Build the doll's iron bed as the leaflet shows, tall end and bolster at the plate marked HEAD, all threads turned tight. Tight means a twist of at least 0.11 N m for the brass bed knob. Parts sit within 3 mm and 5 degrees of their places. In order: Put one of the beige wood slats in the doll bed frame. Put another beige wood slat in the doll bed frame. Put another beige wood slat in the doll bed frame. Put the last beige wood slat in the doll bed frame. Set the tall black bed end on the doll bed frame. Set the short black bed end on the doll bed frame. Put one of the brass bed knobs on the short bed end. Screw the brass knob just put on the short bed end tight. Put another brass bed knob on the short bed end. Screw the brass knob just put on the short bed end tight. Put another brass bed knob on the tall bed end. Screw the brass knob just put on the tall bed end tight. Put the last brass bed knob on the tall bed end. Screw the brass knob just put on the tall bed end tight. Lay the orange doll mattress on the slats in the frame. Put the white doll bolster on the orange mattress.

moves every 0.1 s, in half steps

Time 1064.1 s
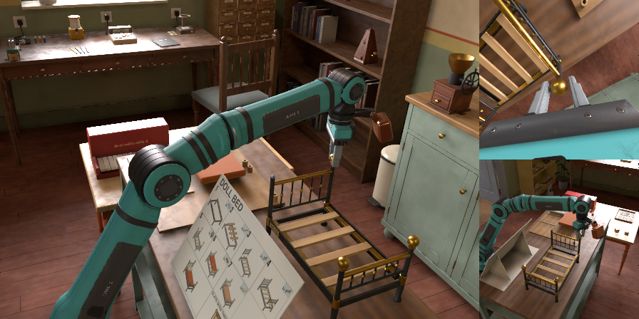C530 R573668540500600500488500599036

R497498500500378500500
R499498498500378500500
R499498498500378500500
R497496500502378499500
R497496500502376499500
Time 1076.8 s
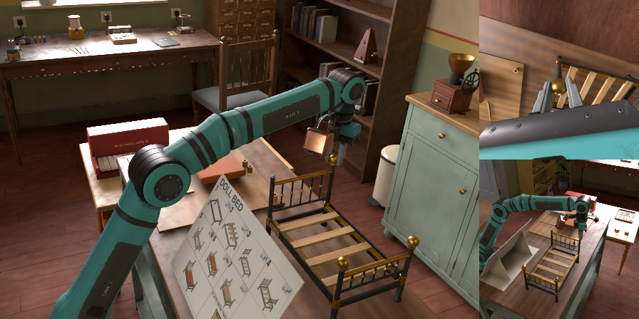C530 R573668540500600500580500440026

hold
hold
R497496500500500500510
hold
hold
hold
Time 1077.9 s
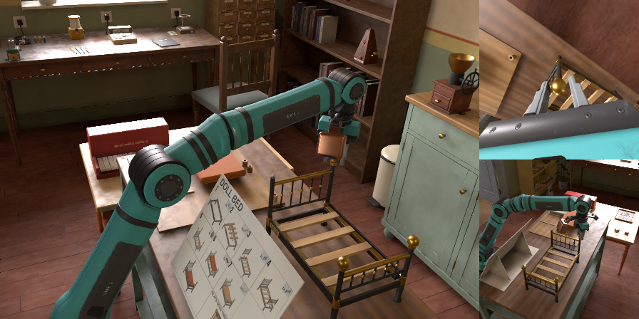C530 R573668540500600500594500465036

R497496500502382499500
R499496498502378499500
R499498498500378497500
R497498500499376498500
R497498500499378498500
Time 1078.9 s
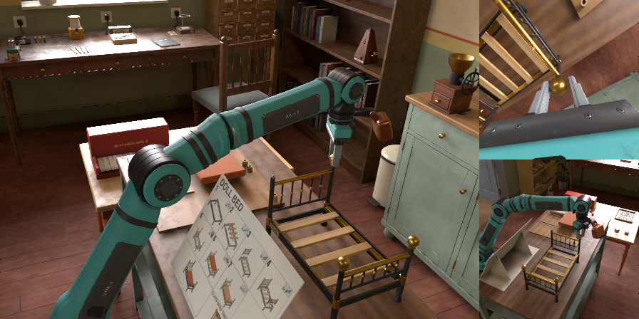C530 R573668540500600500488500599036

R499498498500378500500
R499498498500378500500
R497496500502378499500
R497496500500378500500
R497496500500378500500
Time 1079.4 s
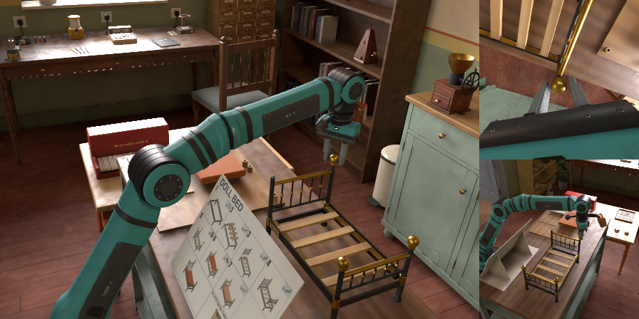C530 R572668540500600500411500545036

R499498498500378500500
R499498498500378500500
R497498497500376500500
R497498500500376500500
R497498500500380500500
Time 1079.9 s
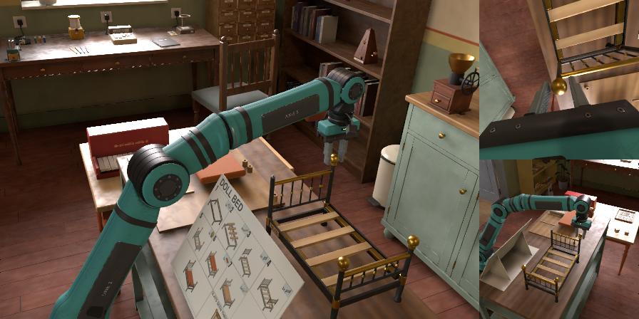C530 R573668540501600500413501451036

R497498500498396501500
R499498498498416501500
R499498498498448501500
hold
hold
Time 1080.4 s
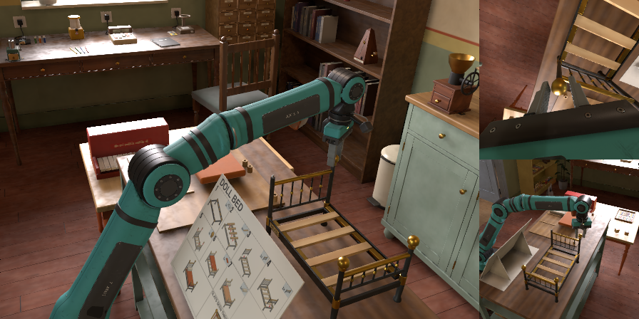C530 R573668540500600500447500415036

hold
R497496500500502500464
hold
hold
hold
R497498500500504500500
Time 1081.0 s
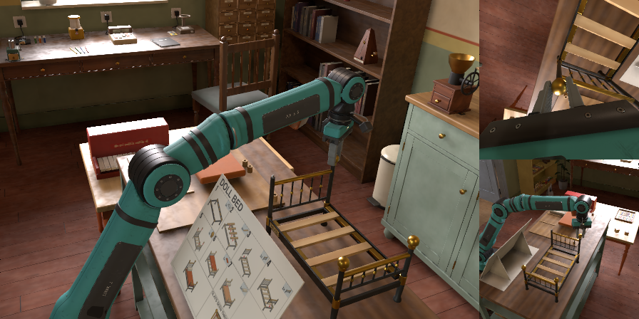C530 R573668540500600500446500416026

R497498500500524500500
R497498500500552500500
R499498498500584500500
R499498498502604499500
R499496498502616499500
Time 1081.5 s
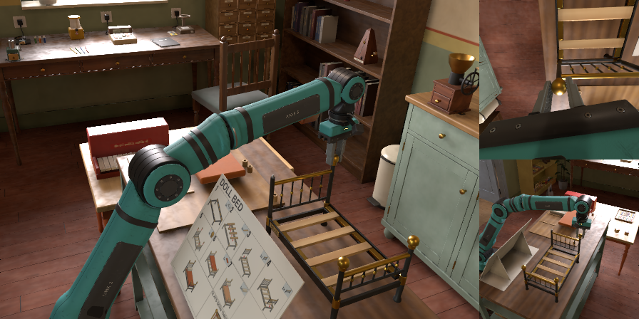C530 R573668540500600500414500449026

R497496500502620499500
R497496500502620499500
R497496500502620499500
R499496498500620500500
R499496498500620500500
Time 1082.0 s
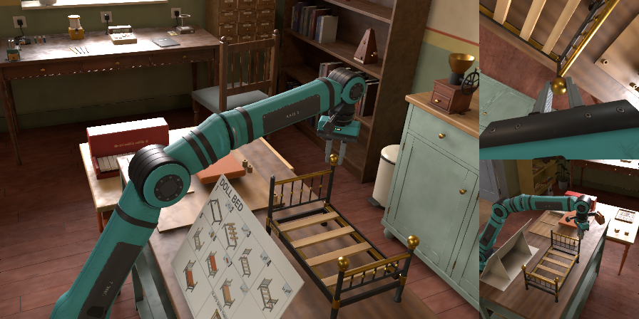C530 R572668540500600500405500532026

R498496501500620500500
R497496500499620498500
R497496500499620498500
R497496500502620499500
R499496498500620500500
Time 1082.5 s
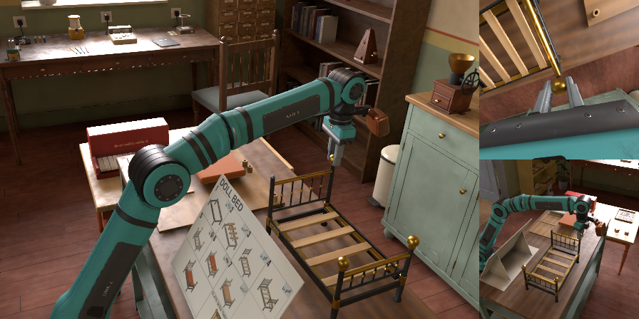C530 R572668540500600500482500598026

R499496498500620500500
R498496501500620500500
R498496501499620498500
R498496501500620500500
R497496500500620500500
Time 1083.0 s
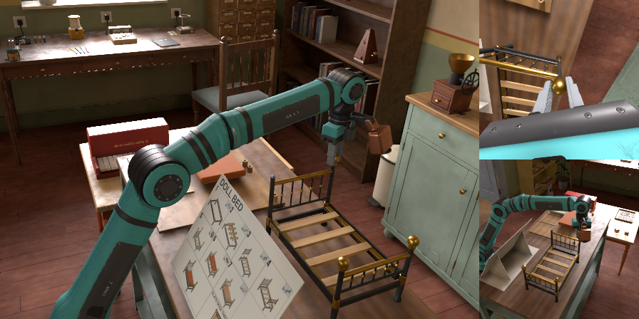C530 R572668540500600500570500571026

R499496498500620500500
R499496498500620500500
R499496498500622500500
R497496500500620500500
R498496501500604500500
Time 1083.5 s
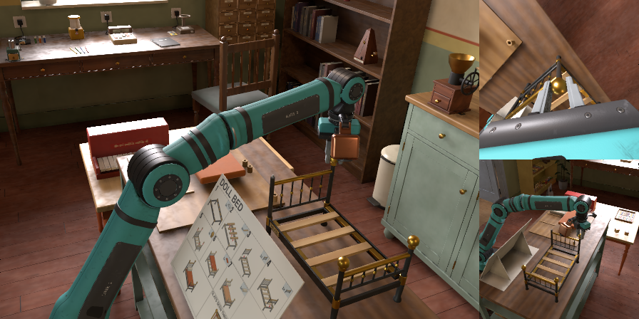C530 R573668540500600500599500484027

R498498501500584500500
R499498498501552502500
hold
hold
R497498500500502500500
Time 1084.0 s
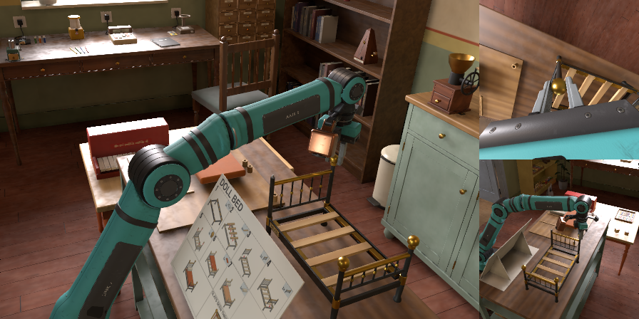C530 R573668540500600500585500448026

hold
R497498500500502500515
hold
hold
R497496500500500500500
hold
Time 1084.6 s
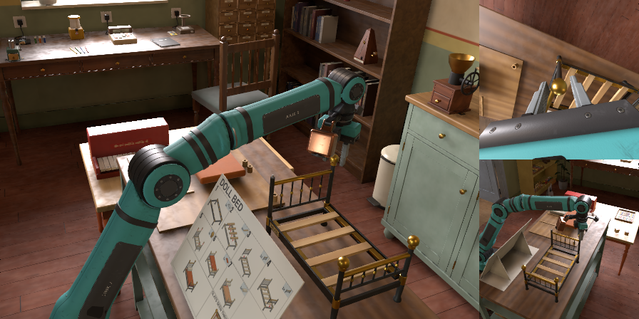C530 R573668540500600500585500447041

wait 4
R499498498
hold
hold
R497486500
R497472500
R496452501
R491440502500496497500
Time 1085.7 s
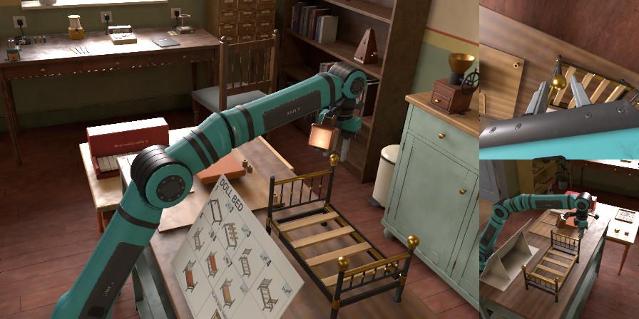C530 R572663540500600500585500448041

R472436516502482496500
R445442531504464492500
R419466547505448488500
R403490556506436485500
R395514562506432485500
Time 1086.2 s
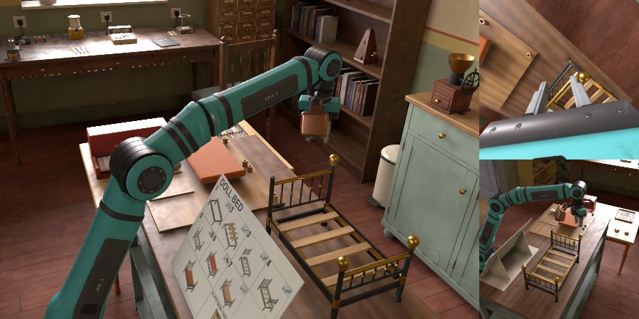C530 R560655547506600504597495475041

R397526564507430484500
R397532564506432482500
R395532562504432481500
R395532562504434481500
R397534564504434481500
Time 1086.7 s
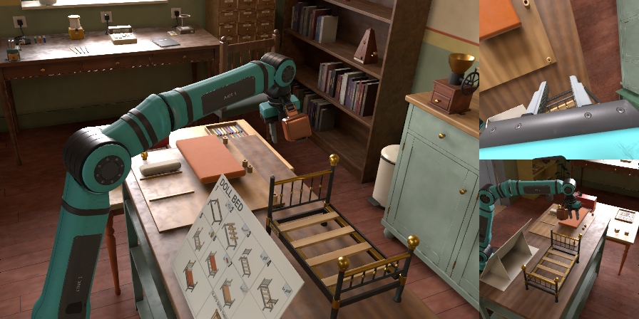C530 R536662562515598513594481528041

R398534562504434481500
R395534562502432480500
R394532561500434482500
R394532561500434482500
R397534561499434483500
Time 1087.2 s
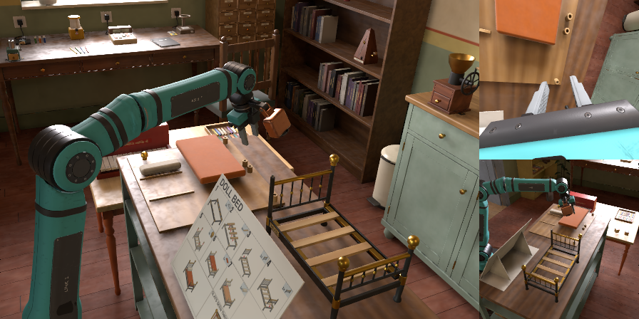C530 R510671578520595525559468574041

R396534559496434483500
R394534561493434485500
R393534559491434486500
R394536561490434488500
R393534559490434488500
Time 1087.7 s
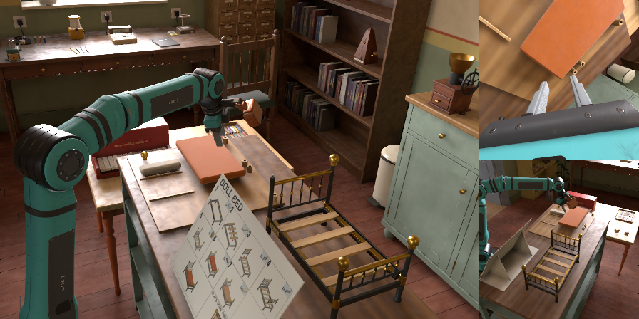C530 R486680592517594528509470595041

R393534559488434489500
R393534556487434490500
R393536556484434493500
R393536556482434494500
R393536556482434497500
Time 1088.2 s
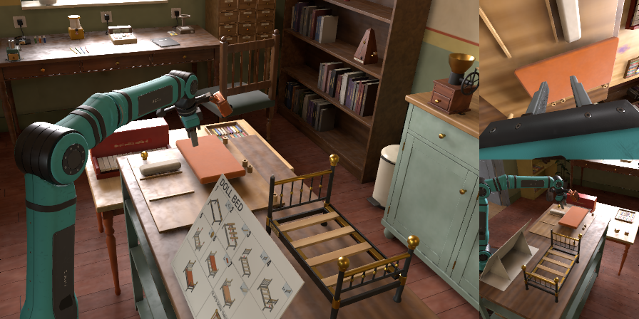C530 R461688605511597523457483589041

R393536556482434497500
R393536556482432497500
R393536556482432497500
R393536553482432500500
R395536555482432500500
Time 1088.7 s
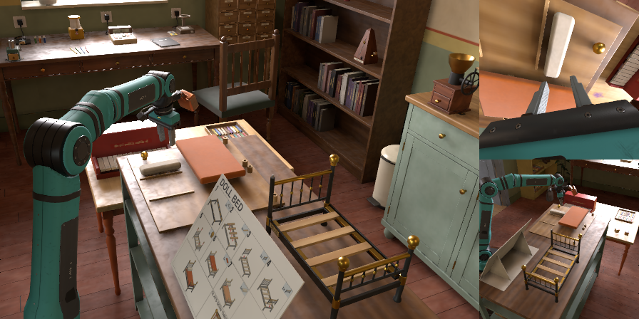C530 R437697617504599512417496555041

R395538555483434501500
R398542552484436500500
R409546548486442502500
R426548539488452502500
R451542526491468502500
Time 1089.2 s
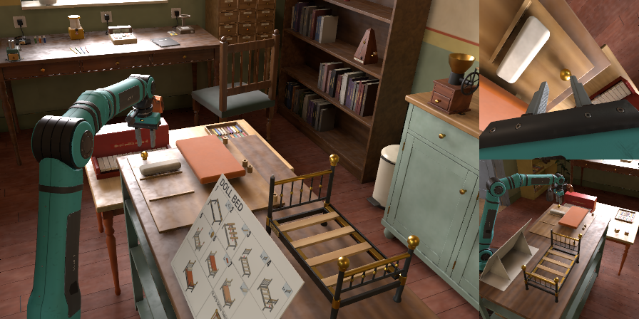C530 R416708628501600501401501512041

R472534513496482501500
R488518505498492501500
hold
hold
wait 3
R502496496
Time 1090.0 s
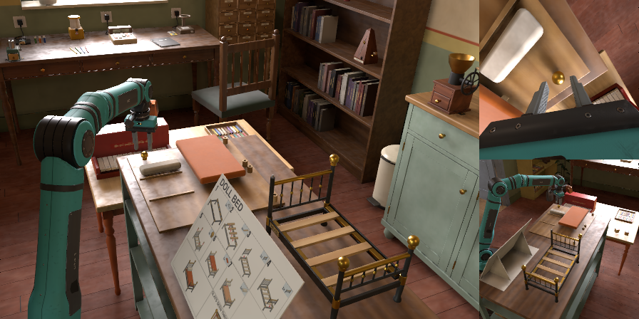C530 R414712630500600500400500507041

hold
hold
hold
R500508497
R502518499
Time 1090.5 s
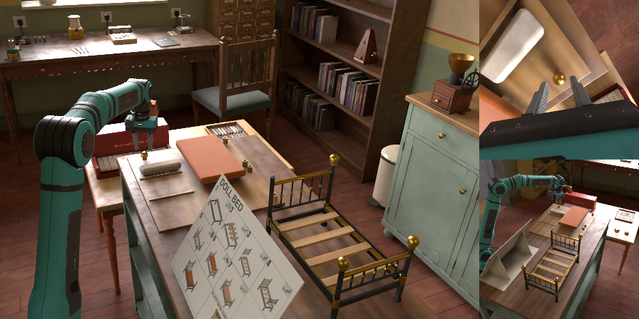C530 R414712629500600500400500507041

R502532499
R502538499
R500534497
R500526497
R500514497
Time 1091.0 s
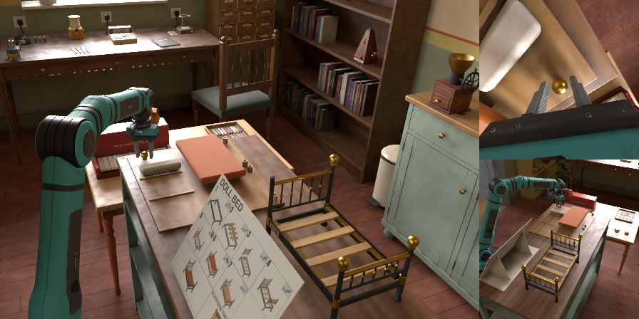C530 R414721630500600500400500507041

hold
hold
hold
R499496498500500500460
hold
hold
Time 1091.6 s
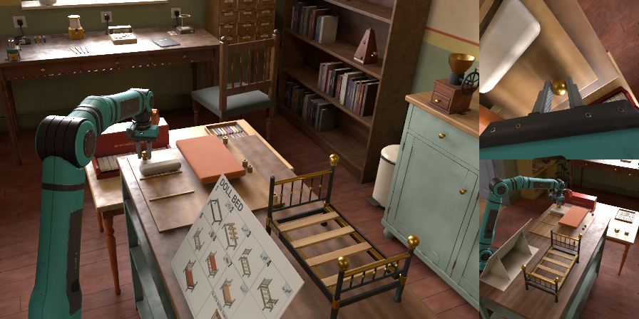C530 R414721630500600500400500507026

hold
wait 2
R500484497
R502470496
R510450487503496500500
R522438476506490498500
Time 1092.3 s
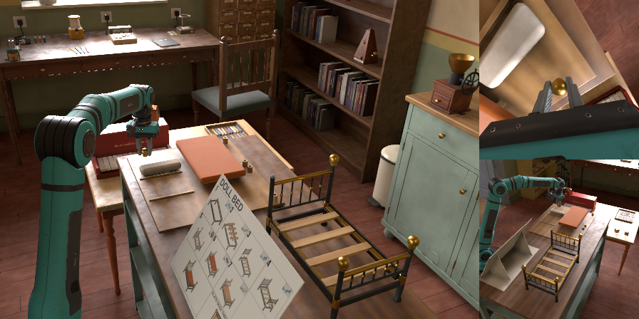C530 R415716629500600501400500505026

R544434455510480497500
R562436437512472495500
R577442424515466493500
R583448419516462491500
R587452416514462488500
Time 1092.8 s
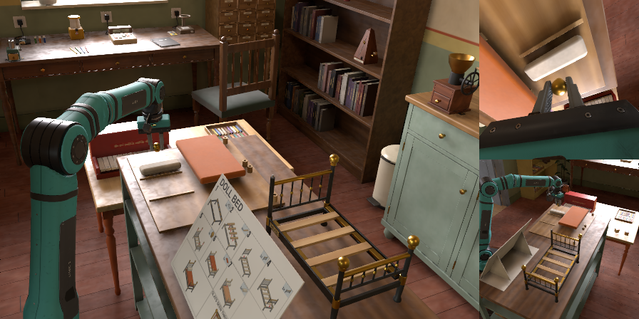C530 R431703614503599512402505481026

R587452416514462486500
R587454416513462484500
R588454415511462483500
R588454415510462481500
R588454415507464481500
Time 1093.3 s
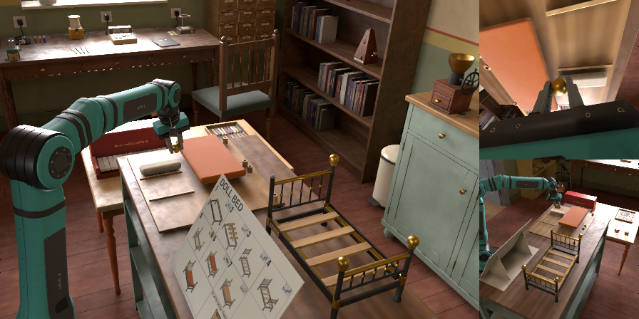C530 R452693596510597524414520453026

R587454414503464479500
R587454414499464480500
R588454412496464480500
R588454412493464482500
R587454411491464484500
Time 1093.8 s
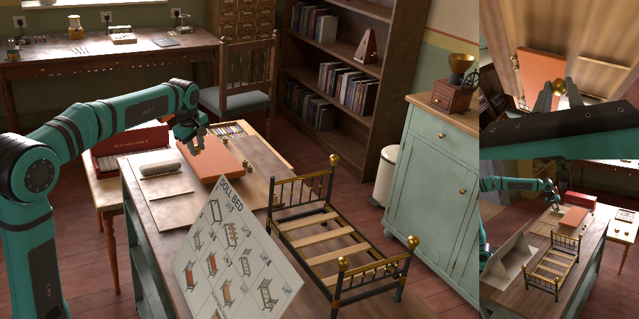C530 R472683576516595527435531430026

R587456411487464485500
R586456409484466487500
R586456409481466490500
R584456411479464494500
R584456411479464497500
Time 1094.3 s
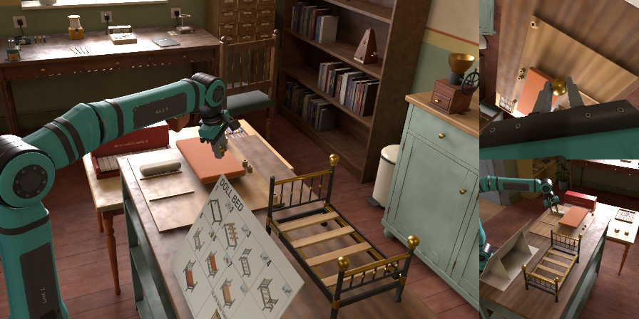C530 R490674558518596521458527413026

R583456409477464501500
R583456409479464502500
R583456409478462505500
R583458409480462507500
R583460409481462508500
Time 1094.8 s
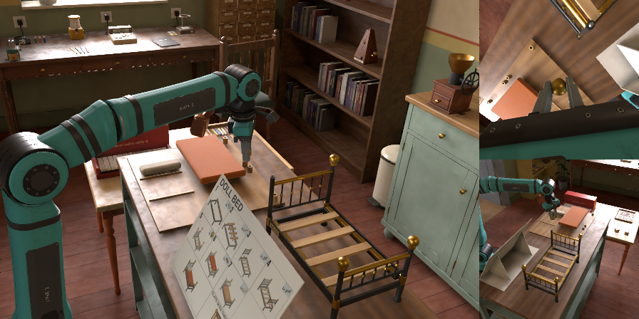C530 R511664536510599509490510401026

R582462408482464510500
R577472414483464511500
R569484423486468512500
R550502445491476508500
R530512467494486505500
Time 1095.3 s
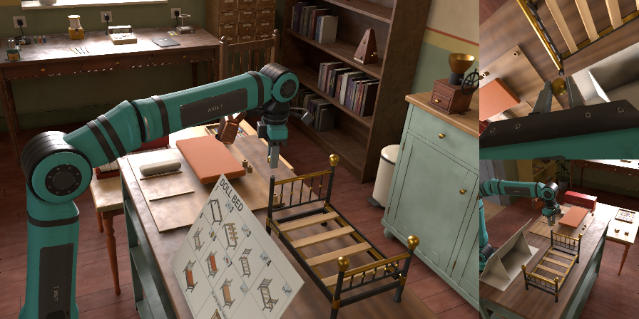C530 R527661519501600501514501401026

R511514485
hold
hold
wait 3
R497498500
R496498501
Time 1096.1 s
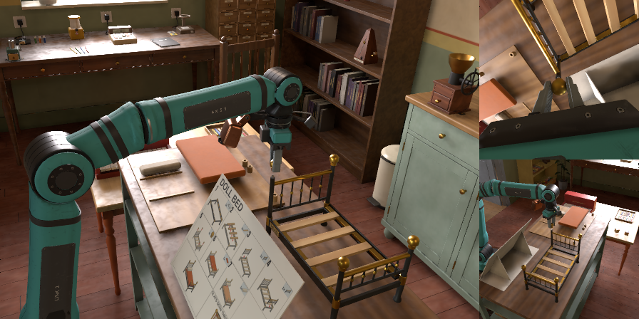C530 R528662518500600500516500401026

hold
hold
hold
R497500500
R496504501
R496510501
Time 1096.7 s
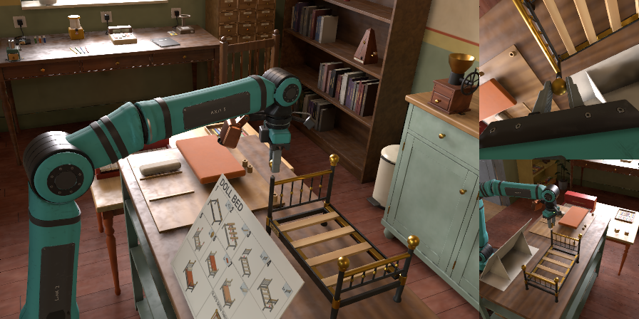C530 R527663519500600500516500401026

R496514501
R497516500
R497516500
R499516498
R499514498
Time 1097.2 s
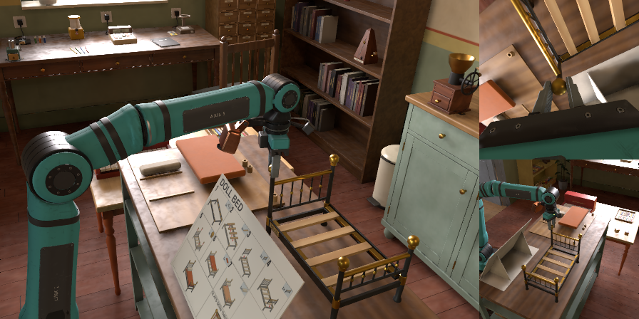C530 R527667519500600500516500401026

hold
hold
R497500500500524500500
R497500500500554500500
R497500500500586500500
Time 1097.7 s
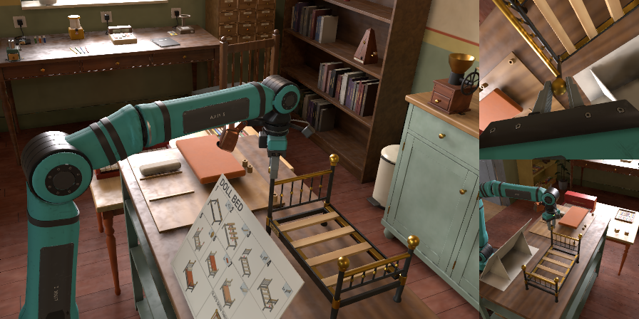C530 R527668519500600500502500400026

R497500500500606500500
R497500500500618500500
R499500498502622499500
R499500498502622499500
R499500498502622499500
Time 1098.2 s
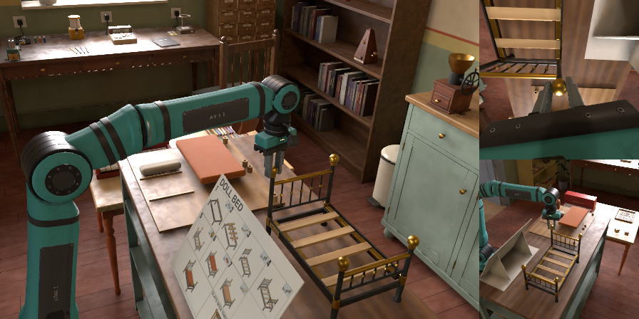C530 R527668519500600500417500444026

R499500498500622500500
R499500498502622499500
R499500498502622499500
R497500500500622500500
R498500501500622500500
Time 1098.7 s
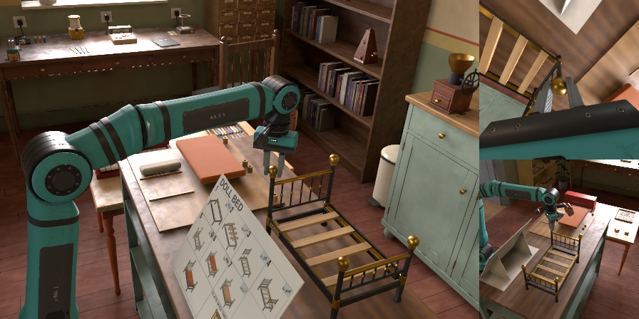C530 R527668519500600500407500537026

R498500501500622500500
R500500500500622500500
R500500500500622500500
R500500500500622500500
R498500501500622500500
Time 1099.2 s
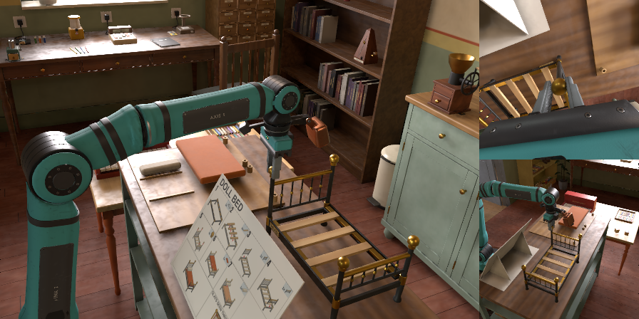C530 R527668519500600500478500597026

R498500501500622500500
R497500500500622500500
R499500498500622500500
R499500498500622500500
R499500498500622500500
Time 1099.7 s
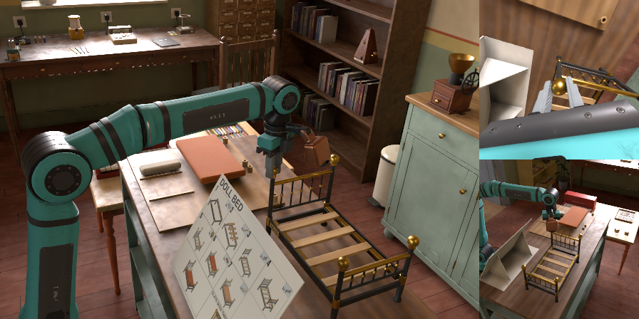C530 R527668519500600500560500580026

R497500500500622500500
R497500500500622500500
R497500500500622500500
R499500498500622500500
R499500498500618500500
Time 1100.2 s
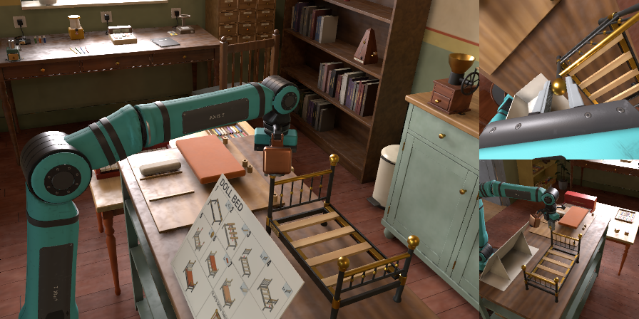C530 R527668519500600500599500486026

R499500498500604500500
R497500500500584500500
R497500500500552500500
R497500500500524500500
hold
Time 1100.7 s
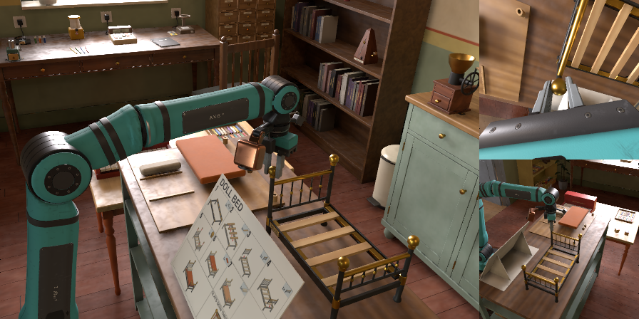C530 R527668519500600500581500442026

hold
hold
R499500498500500500510
hold
hold
hold
